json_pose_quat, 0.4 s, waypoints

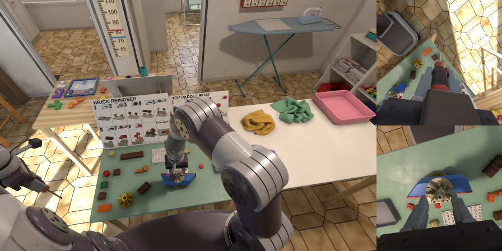R 381 -32 136, 0 0 -100, 10 100 0, 46. L 330 436 334, 2 -1 -100, 78 63 1, 30. Base. Camera 17 -13 901, 63 -12 -77, -19 -98 0
{"right": {"position": [0.381, -0.032, 0.136], "rotation": [0.000, 0.048, 0.999, 0.000], "gripper": 0.046}, "left": {"position": [0.330, 0.436, 0.334], "rotation": [0.011, 0.430, 0.903, -0.003], "gripper": 0.030}, "base": [0.000, 0.000, 0.000]}

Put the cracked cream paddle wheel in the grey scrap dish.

{"right": {"position": [0.382, -0.030, 0.111], "rotation": [0.001, 0.048, 0.999, 0.001]}, "left": {"position": [0.330, 0.436, 0.333], "gripper": 0.021}}
